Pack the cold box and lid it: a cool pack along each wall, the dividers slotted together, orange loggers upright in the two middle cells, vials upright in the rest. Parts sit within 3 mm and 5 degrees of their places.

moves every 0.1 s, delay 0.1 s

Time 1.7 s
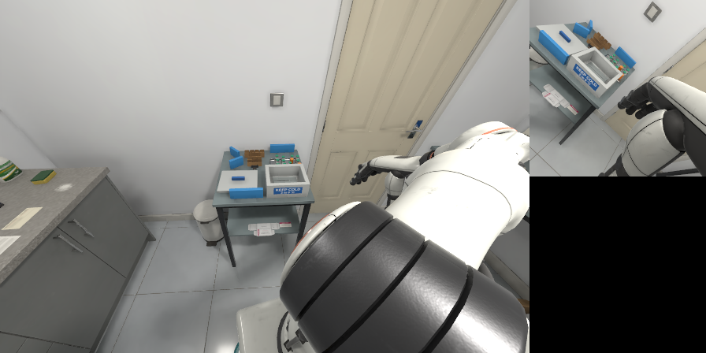C541 R591607349501600500475500597136t521485675i530648677m506649678r482650673l460647646e520533260

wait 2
Ri501500500m501500500r500485502l500497502
Ri503500500m502500500r501441491l502469509
Rm503500500r502416458l509424494
Ri503501500r503428424l511413455
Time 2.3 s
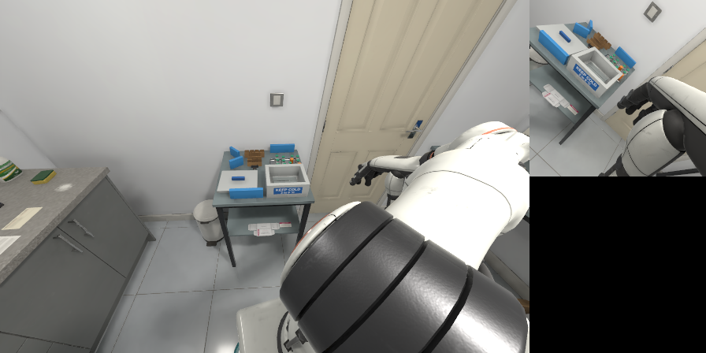C541 R591607349501600500475500597136t521485675i532648677m508649678r483591662l463611655e520533260

Rr501466433l506444432
Rr501493463l502483451
Rr501500491l501500480
Ri500499500r501500497l501501493
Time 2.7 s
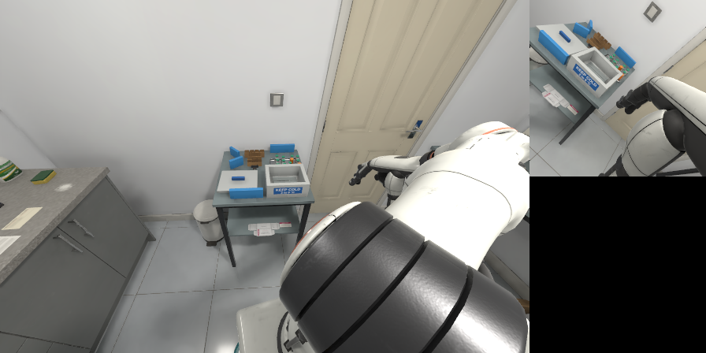C541 R591607349501600500475500597136t521484675i534648677m509649678r485557596l469554591e519533260

R497495502t500506502i500494501m500494500
R493487504t500511502i500489501m500488500
R482491511500501500500t500511501i500492499m500488500
R468506520500502500500t500511500i500496498m500488500
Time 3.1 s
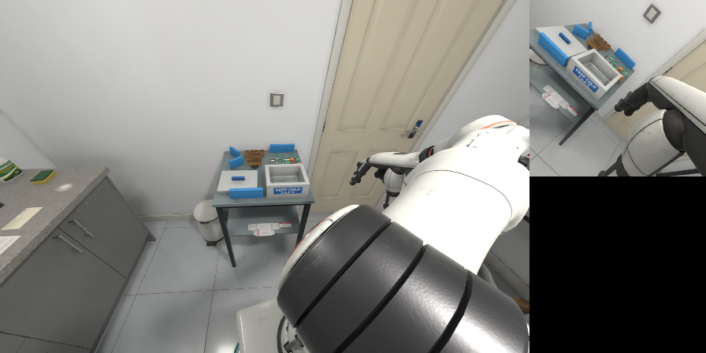C541 R589604351501600500475500597125t521492677i533637680m509641678r486557594l470555585e519534259

R458517526500502500500t500509499i500495498m500488500
R456519527501502500500t500511500i500490500m500488500
R457518527501502500500t500512500i500488500m500488500
R457518527501502501500t500512500i500487500m500488500
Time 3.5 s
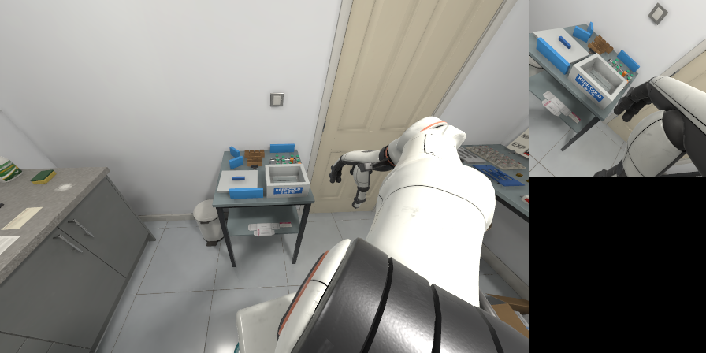C541 R570611363501600498478502598097t522507677i533625678m509624678r486557594l470555585e519535252

R456519527502502501500t500511500i500488500m500488500
R456519526502502500500t500510500i500488500m500488500
R456518527502503500500t500510500i500488500m500488500
R456519527t500510500i500488500m500488500
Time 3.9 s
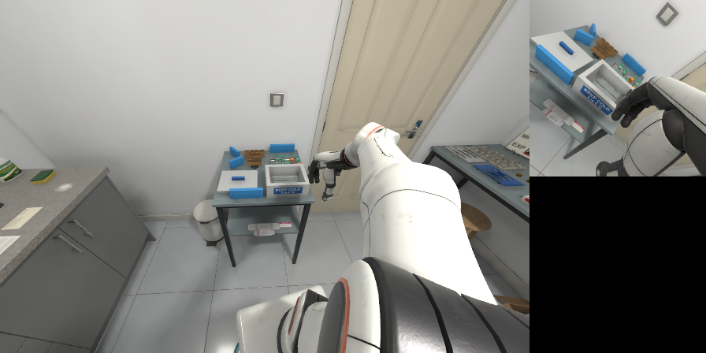C541 R553619374501600498481502598072t522519677i533612678m509611678r486557594l470555585e523535250

R457519527502502501500t500509500i500488500m500488500
R457519527501502501500t500509500i500488500m500488500
R456519527501502501500t500510500i500495500m500495500
R456519527502502501500t500510500i500495500m500496500
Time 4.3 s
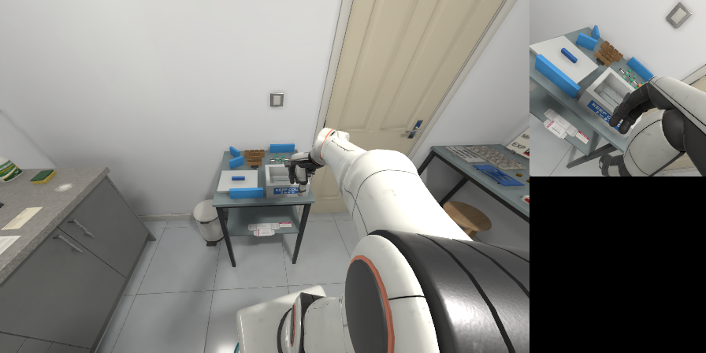C541 R532628387501600498485502599043t522532677i533596678m508595678r486557594l470555585e530533259

R457519527502503501500t500503499m500497499l500501499
R457519527t501513497i499489498m500490497r500501497l501501497
R456519527502502501500t500503500i500498500m500499500r500501500l501500500
R456519527502502501500t500509498i500496499m500497499r500500499l501500499
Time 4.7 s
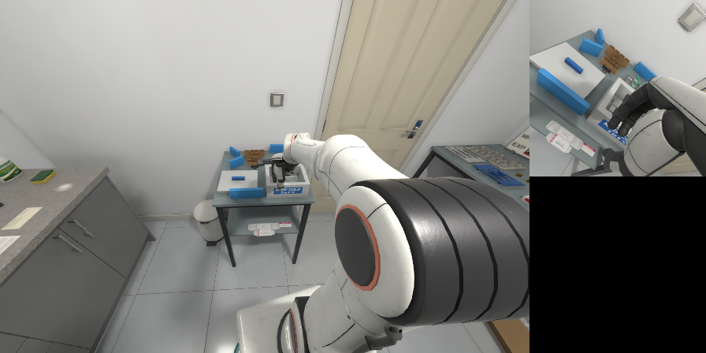C541 R516635398501600499488502599027t522541675i533590677m509589676r486557592l470556583e531532269

R457518527501502501500t501517496i499494498m500495498r500501496l500501497
R457518527501503501500t499498501i500503501m500503501r500500501l500500501
R457519527i501505501
R456519527502502501500r500500503l500500502
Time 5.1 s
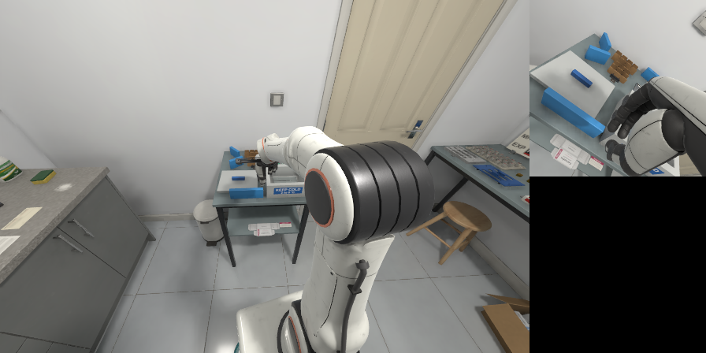C541 R495644412501600498492502600025t521545676i533591678m509591677r486557593l470556584e526535289

R458518526502502501500t500495501r500500501l500500501
R460518524502503501500
R470518519
R482519511
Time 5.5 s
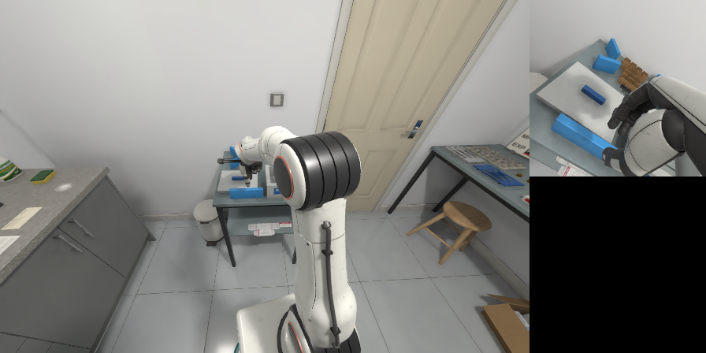C541 R480651421500600499495501600032t521540677i534593678m509593678r486557594l469556585e520539301

R493514505
hold
R501500499
R501499499500500500500
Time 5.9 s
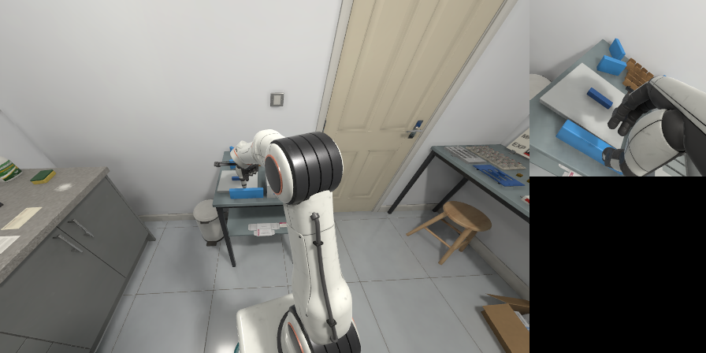C541 R477656423500600500495500600032t521540677i534593678m509593678r486557594l469556585e517542306

hold
hold
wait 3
R502499499
hold
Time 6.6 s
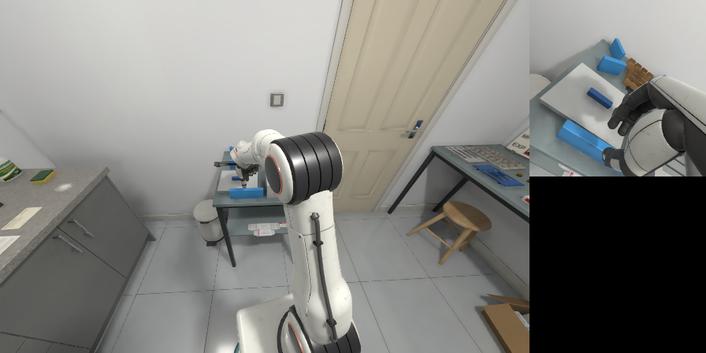C541 R477656423500600500495500600032t521540677i534593678m509593678r486557594l469556585e517542306

hold
R501499499
R503500500
R506503502
R505512502
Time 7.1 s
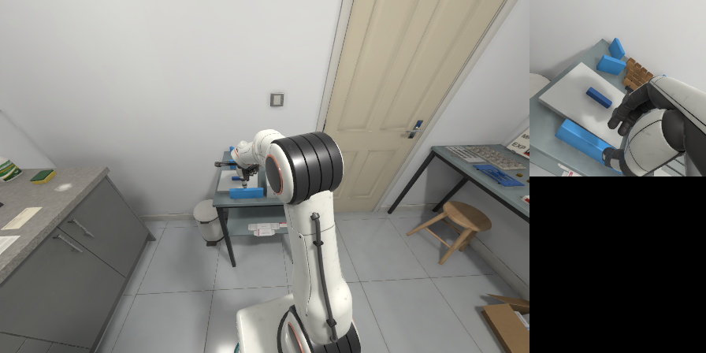C541 R478657424500600500495500600032t521540677i534593678m509593678r486557594l469556585e517542306

R502520500
R501525499
R501523499t500503500i500498500m500497500
R501516499t500506500i500496500m500495500
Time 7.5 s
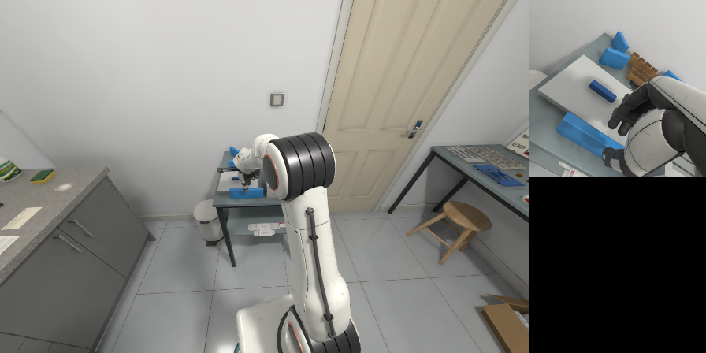C541 R478667424500600499495501600031t521540677i534593678m509593678r486557594l469556585e515545311

R501508499i500496500
Rt500505500i500496500m500495500
Rt500504500i500496500m500495500
Rt500504500i500496500m500495500
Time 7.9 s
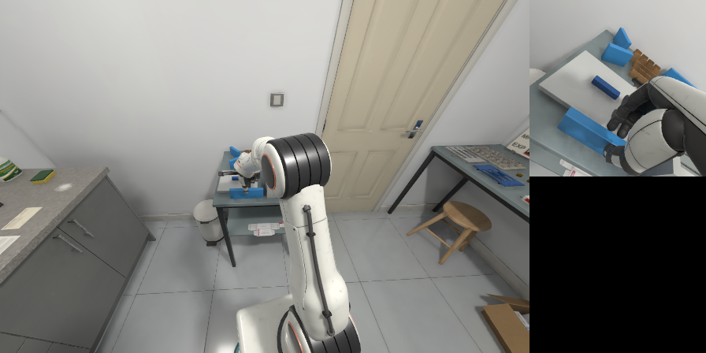C541 R478669424500600500495500600020t521546677i534588678m509587678r486557594l469556585e515546312

Rt500499500i500496500m501500500
Ri500495500
Rt500506498i499498499m500496498l501500499
Rt501517495i498495498m499491497r500501496l501500496
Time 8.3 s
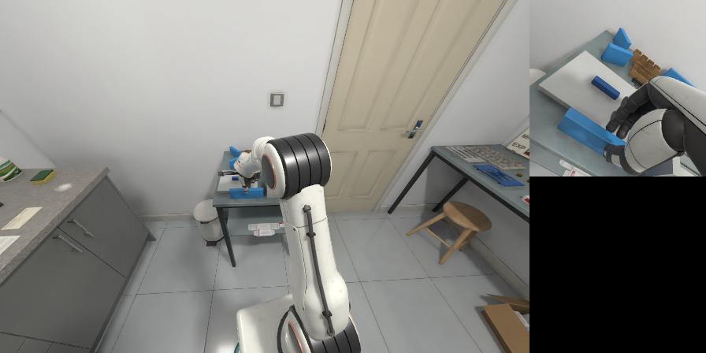C541 R478669424500600500495500600019t521545677i534584678m509586678r486557594l469556585e515546312

Rt502526491i498492496m499488495r500500496
Rt502520494i499492497m499491496r500500498l501500498
Rt501505499i500497500m500497499r500500502l500500502
Rt500497501i500500501m500501500r500500503
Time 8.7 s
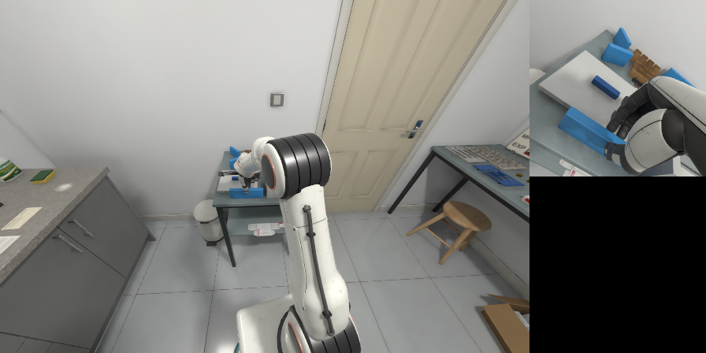C541 R478669424500600500495500600015t521549676i534585678m509584678r486557591l470556582e515546312

Rt500497500i500501500m500502500l500500502
Rt500497500i500502500m500503500l500500501
Rt500497500i500503500m500503500
Rt500494500i500507500m500506500
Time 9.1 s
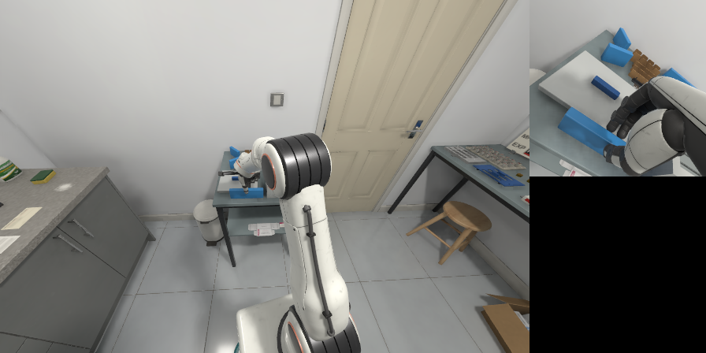C541 R478669424500600500495500600021t521545677i534587678m509588678r486557593l470556584e515546312

Rt500495500r500500501
Rm500504500
hold
hold
hold
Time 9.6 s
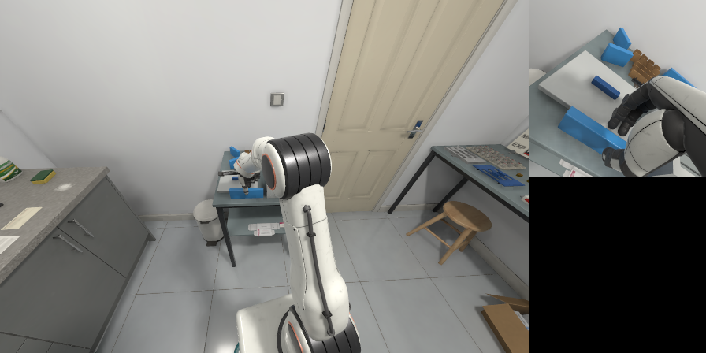C541 R478669424500600500495500600032t521540676i534593678m509593678r486557594l469556584e515546312

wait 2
R500500500
R500501501500501500500t500503500i500497500m500497500
R500502501t500506500i500495500m500495500
R501502500i500495500m500495500
R501501499t500504500i500495500m500495500
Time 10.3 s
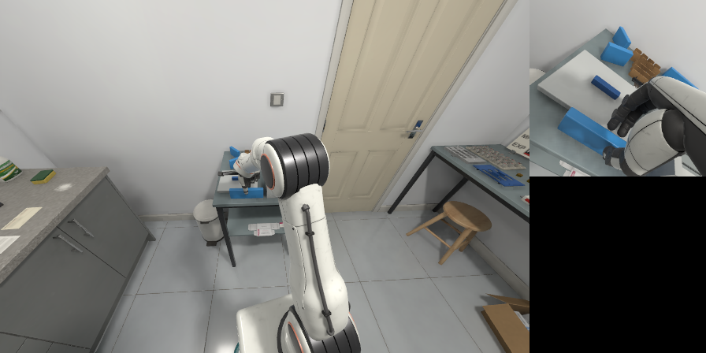C541 R478670425500600500496500600023t521545677i534589678m509589678r486557594l469556584e515546313

Rt500504500i500495500m500495500
Rt500504500i500495500m500495500
Rt500499500i500495500m500495500
Rt500505499i499498499m500498499
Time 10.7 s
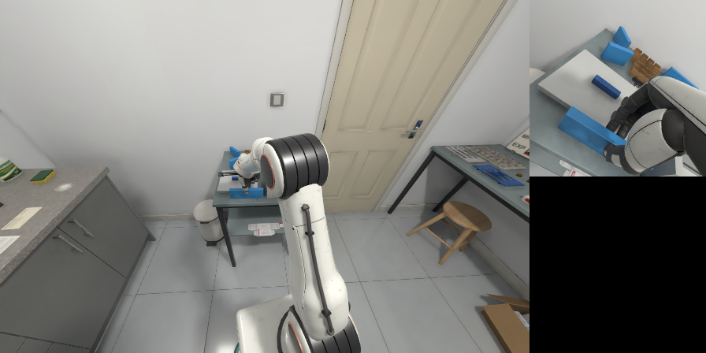C541 R478670425500600500496500600017t521546677i534584679m509584679r486557594l469556584e515546313

Rt501515496i499494498m500494497r500500497l501500497
Rt502525492i498491496m499491495r500500496l501501496
Rt503525491i498489496m499489495r500500496
R501497499t502525492i498487496m499488495r500500496l501501496
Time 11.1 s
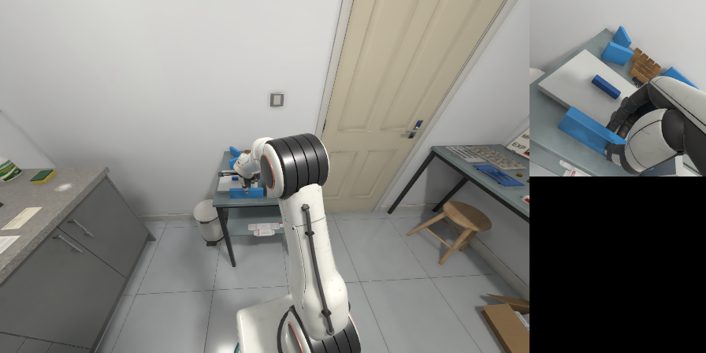C541 R478671425500600500496500600014t521548676i534584678m509584678r486557590l470556581e515546313

R501487499r500500496
R501474500t502524492r500500496l501501497
R500461501498500500500m499487494r499501496l500501497
R500452501496500500500
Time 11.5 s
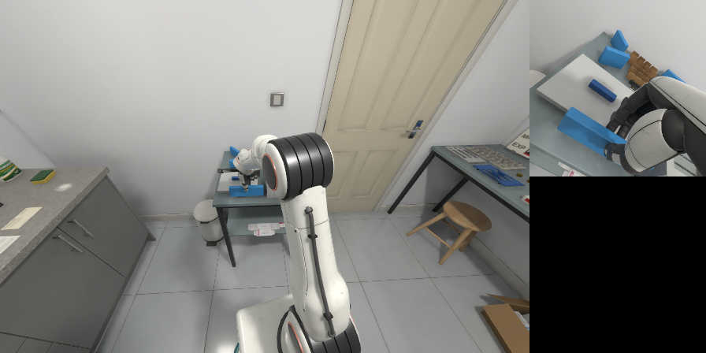C541 R478664424500600499496501600014t521548677i534584678m509584678r486557586l470557577e515545310

R502448501494499500500r500501496l500501497
R507447502494499500500
R520455506493500500500r500501497l500501497
R534466510493500500500
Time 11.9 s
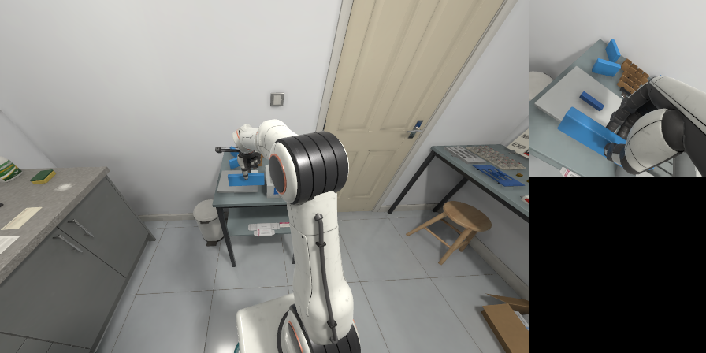C541 R480642425500600492496508600014t521548677i534584678m509584678r486558582l470558574e518542305

R545476513493499500500r499502498
R550482514494499500500
R550486514494500500500
R550486514494500500500r500502499
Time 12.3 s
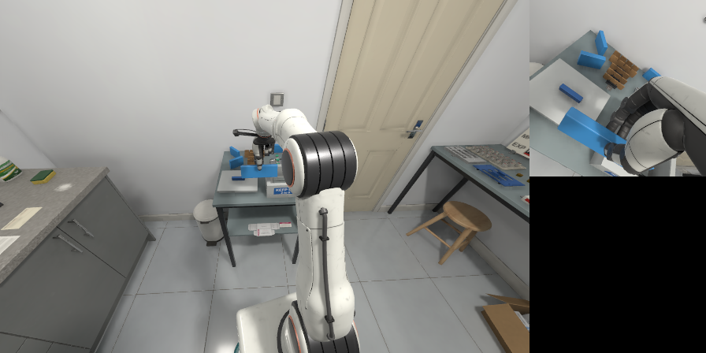C541 R499633430501598482495518598014t521548677i534584678m508584678r486560580l469559572e523543309

R551487514495500499500
R551488514495500499500
R550496513493500499500
R547507513492500499500
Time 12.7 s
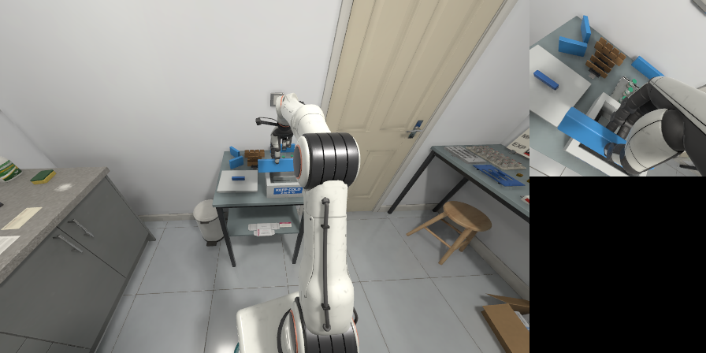C541 R524628437501596472495528596014t521548677i534584678m508584678r486561579l469559572e531549320

R535523510493500499500
R522533506494500499500
R510533502496500499500
R503525501498500499500
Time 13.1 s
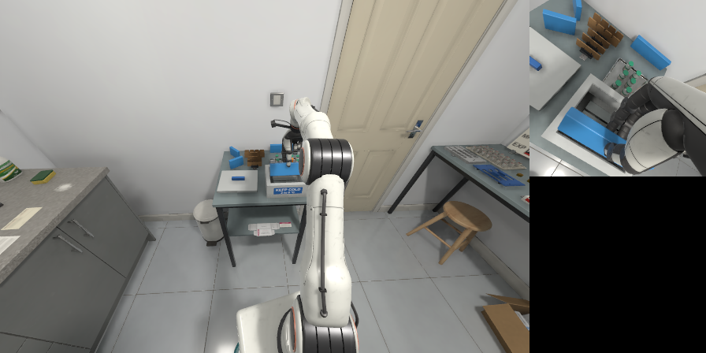C541 R535639439502593464495537593014t521548677i534584678m508584678r486561579l469559572e534556328

R500511499
R499502499
R500498499500500500500
hold
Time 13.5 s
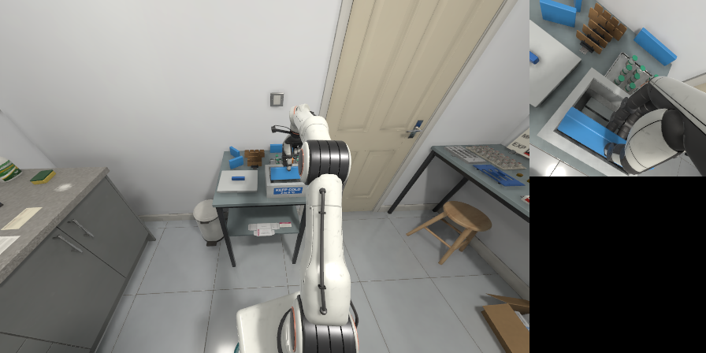C541 R535644439502593462495538593014t521548677i534584678m508584678r486561579l469559572e535558330

hold
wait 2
R499498498
hold
R499498499
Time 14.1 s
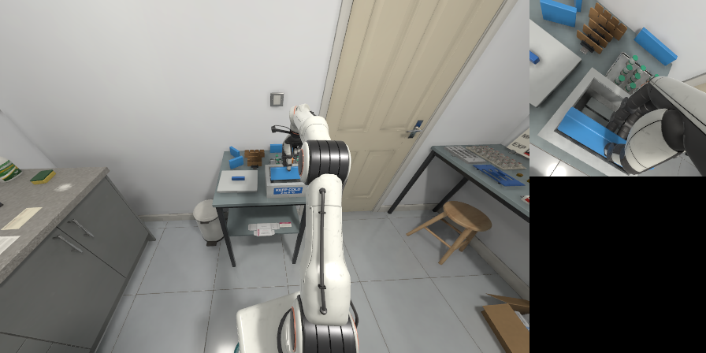C541 R535644439502593462495538592014t521548677i534584678m508584678r486561579l469559572e535559330

hold
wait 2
R502499497501500501500
R503501496503501502500
R503511497
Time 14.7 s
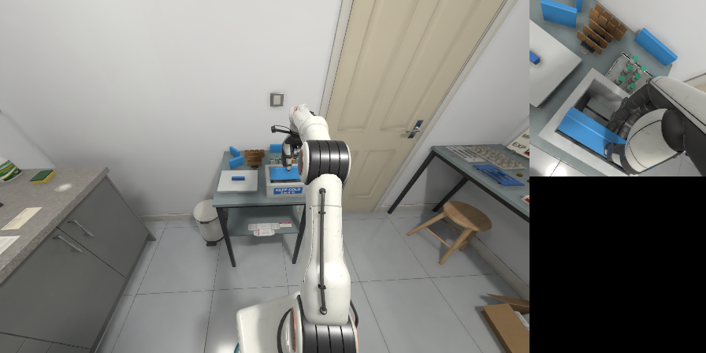C541 R535645439501593463495537593014t521548677i534584678m508584678r486561579l469559572e535557329

R501522498
R500528499
R500526498
R500523498
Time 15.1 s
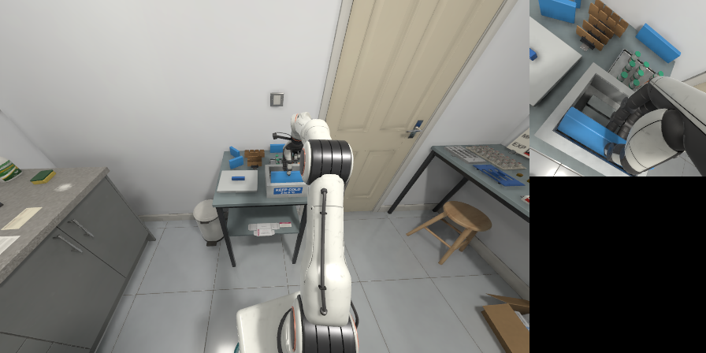C541 R536654439500593464495536593014t521548677i534584678m508584678r486561579l469559572e536558330

R500521498
R500516498
R500511498t502519494i498490496m500491496
R500507498t501506498i499497499m500497499
